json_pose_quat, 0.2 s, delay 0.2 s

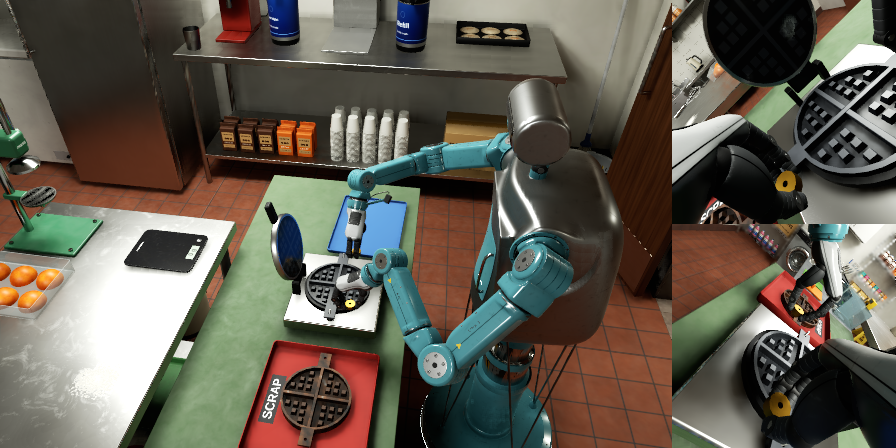R 501 -109 109, 0 0 -100, 14 99 0, 19, tips 14 29 124, 22 64 125, 5 61 125. L 485 108 110, 0 0 -100, -100 0 0, 19, tips 15 -29 125, 21 -62 125, 3 -62 125. Base. Camera 328 1083 1221, 15 -75 -64, -98 -18 -2
{"right": {"position": [0.501, -0.109, 0.109], "rotation": [0.001, -0.070, -0.998, 0.001], "gripper": 0.019, "thumb": [0.014, 0.029, 0.124], "index": [0.022, 0.064, 0.125], "middle": [0.005, 0.061, 0.125]}, "left": {"position": [0.485, 0.108, 0.110], "rotation": [0.000, 0.706, -0.709, -0.002], "gripper": 0.019, "thumb": [0.015, -0.029, 0.125], "index": [0.021, -0.062, 0.125], "middle": [0.003, -0.062, 0.125]}, "base": [0.000, 0.000, 0.000]}

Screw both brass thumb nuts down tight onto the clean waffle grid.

{"right": {"position": [0.520, -0.113, 0.108], "rotation": [-0.002, -0.223, -0.975, -0.002], "gripper": 0.004, "thumb": [0.016, 0.046, 0.119], "index": [0.021, 0.052, 0.121], "middle": [0.005, 0.056, 0.123]}, "left": {"position": [0.518, 0.111, 0.109], "rotation": [0.001, 0.708, -0.706, 0.002], "gripper": 0.004, "thumb": [0.016, -0.047, 0.119], "index": [0.020, -0.051, 0.121], "middle": [0.004, -0.053, 0.122]}}
